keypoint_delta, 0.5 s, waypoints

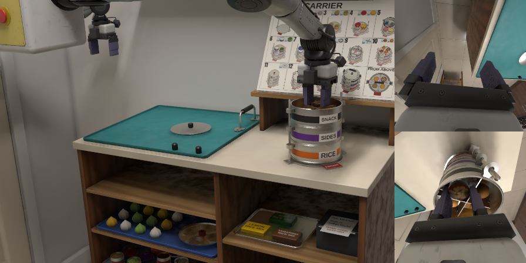R 310 374 1440, 0 100 0, 76 0 -65, 39. L -371 293 2042, 0 100 0, 80 0 -60, 94. Base. Camera 532, -2 29 96, 100 5 0

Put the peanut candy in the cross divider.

R500500500489500509511499490 L500500500 B500500500
